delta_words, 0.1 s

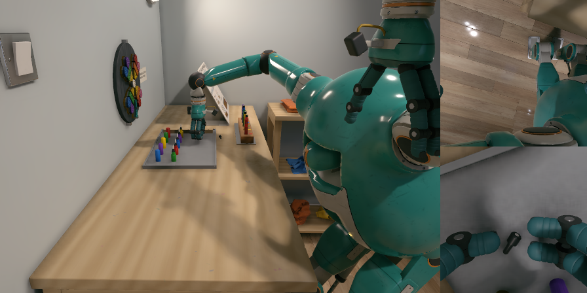R -84 424 1232, 2 100 1, -24 2 -97, 21, tips 0 -20 129, 12 19 130, -12 19 130. L 238 132 433, 0 100 0, -25 0 97, 126, tips 0 75 145, 12 -74 147, -12 -74 147. Base. Camera 441, 0 35 94, 100 0 0

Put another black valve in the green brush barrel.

R down 5 open 1t500500500i500500500m500500500 L right 0 B500500500
